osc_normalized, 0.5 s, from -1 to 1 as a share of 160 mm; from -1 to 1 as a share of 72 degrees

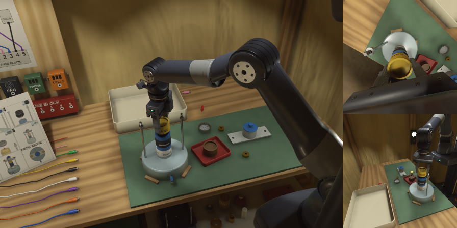R 525 364 1023, 0 0 -100, 79 -61 0, 57. Base. Camera -299 498 1761, 75 -16 -64, -24 -97 -5

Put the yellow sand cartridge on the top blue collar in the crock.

[0.000, -0.004, -0.099, 0.000, 0.000, 0.000, 0.12, 0.000, 0.000, 0.000]
